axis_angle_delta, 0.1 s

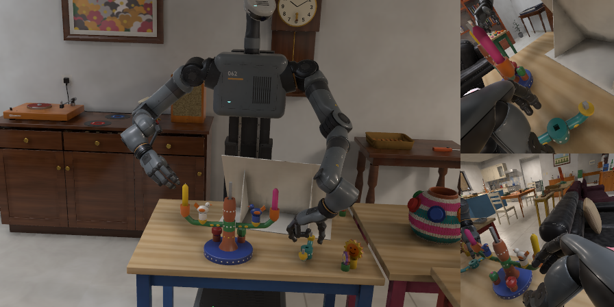R 463 -228 214, -10 71 -69, 99 15 1, 39, tips 17 19 124, 26 75 125, 6 75 125, -13 40 67. L 563 225 80, -19 6 -98, 26 97 1, 62, tips 17 -7 123, 27 -86 125, 6 -86 124, -13 -40 67. Base. Camera 1977 69 754, -96 -7 -28, -8 100 3

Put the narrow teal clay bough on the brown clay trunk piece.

right position: 0.0 0.0 0.0; gripper: 3.9; thumb: 0.0 0.0 0.0; index: 0.0 0.0 0.0; middle: 0.0 -0.1 0.0; ring: 0.0 0.0 0.1
left position: -0.9 0.0 -2.5; rotation: 0.01 -0.05 -1.00 0.5; gripper: 5.8; thumb: 0.0 -0.4 0.0; index: 0.0 0.2 0.0; middle: 0.0 0.2 0.0; ring: 0.0 0.0 0.0
base: 0.0 0.0 0.0
